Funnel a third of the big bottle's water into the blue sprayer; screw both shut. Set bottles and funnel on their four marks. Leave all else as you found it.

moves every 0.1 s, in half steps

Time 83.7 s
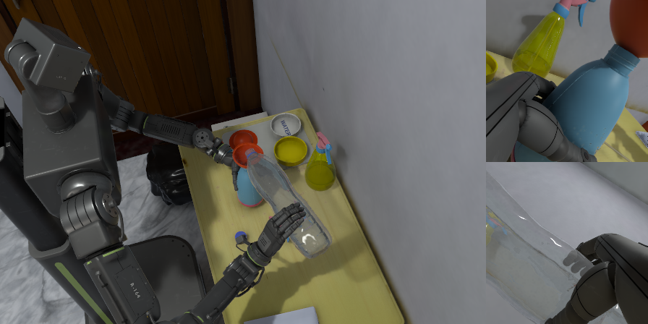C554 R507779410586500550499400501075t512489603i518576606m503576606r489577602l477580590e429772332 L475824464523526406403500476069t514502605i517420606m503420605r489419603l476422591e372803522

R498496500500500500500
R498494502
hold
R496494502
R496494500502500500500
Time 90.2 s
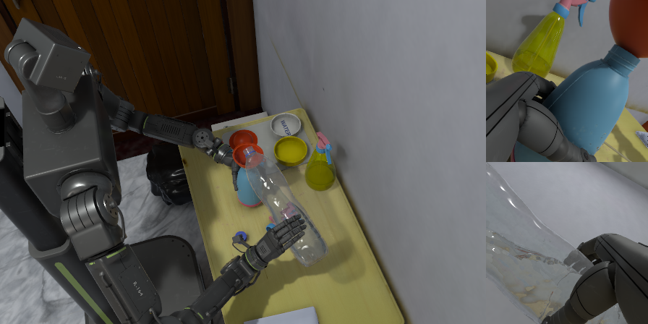C554 R506791410586500550511402481075t515489603i517577606m503576606r489577602l477579590e427781339 L475824464523526406403500476069t513502605i517420606m503420605r489419603l476422591e372803522

hold
hold
hold
hold
hold
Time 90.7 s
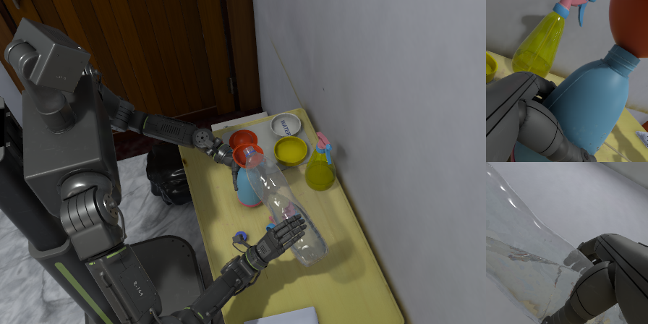C554 R506791411586500550511402481075t515489603i517577606m503576606r489577602l477579590e427782339 L475824464523526406403500476069t513502605i517420606m503420605r489419603l476422591e372803522

hold
hold
hold
hold
hold
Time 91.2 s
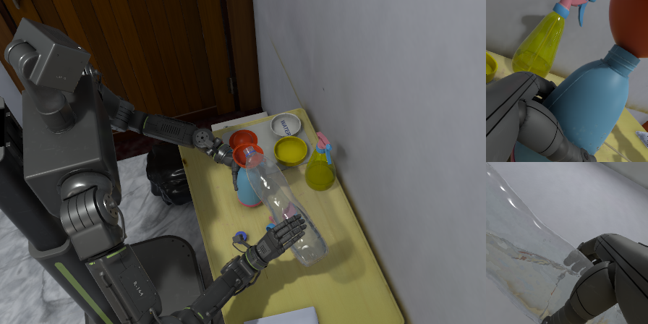C554 R506791411586500550511402481075t515489603i517577606m503576606r489577602l477579590e427782339 L475824464523526406403500476069t513502605i517420606m503420605r489419603l476422591e372803522

hold
hold
hold
hold
R498496500502500502500
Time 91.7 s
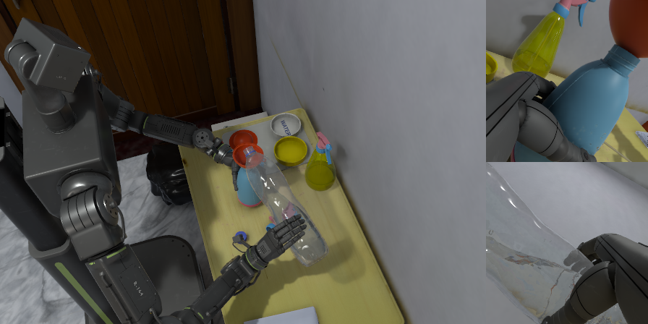C554 R506791411586500550511402481075t515489603i517577606m503576606r489577602l477579590e427782339 L475824464523526406403500476069t513502605i517420606m503420605r489419603l476422591e372803522

R500498498504500504500
R504500498510498506500
R506502496514498510500
R512504494521496517500 L498500502
R514506490527494521500 L498502502
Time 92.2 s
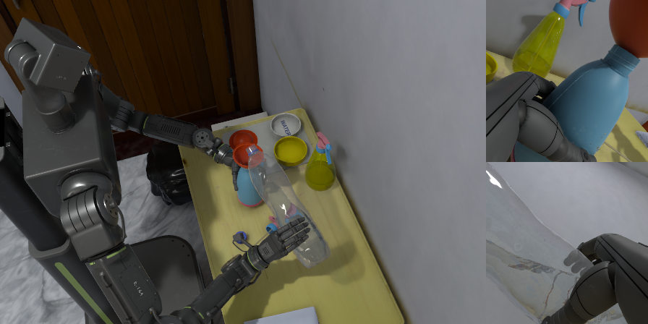C554 R508792410585501552519406471075t515489603i517577606m503576606r489577602l477579590e427782339 L475824465523526406403500476069t513502605i517420606m503420605r489419603l476422591e372803522

R518508489533492525500e506500504 L496506500
R520508489535492529500 L496508500
R522508489537492531500 L496510500
R522510489537492531500 L498508502
R522514487537492529500 L498506502
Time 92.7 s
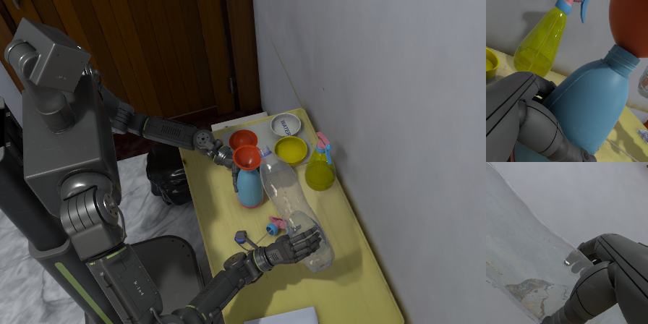C554 R513795407581504558540424449074t515490603i517577606m502576606r489577602l477579590e428783340 L475827464523526406403500476069t513502605i517420606m503420605r489419603l476422591e372804520

R524516487537492527500
R527522485537492527500
R529526485537492529500
R533530483537492531500 L498500502
R533534483537492531500
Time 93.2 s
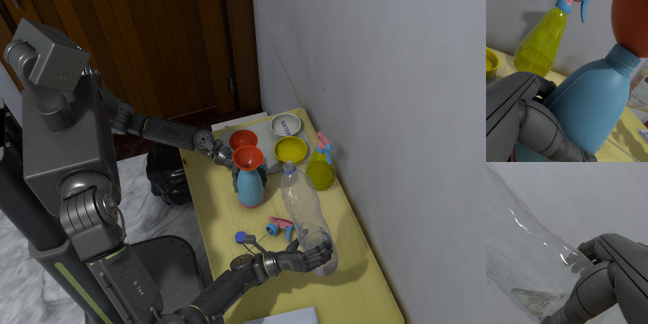C554 R520801404576503564558453434074t515490603i517577606m502576606r489577602l477579590e428783341 L475827464523526406403500476069t514502605i518420606m504420605r490419603l477422591e372804520

R533536483537494529500
R533536483535494529500e512500508
R533534483533494527500e514498506
R531536485533494527500e514498508
R524536487529494523500
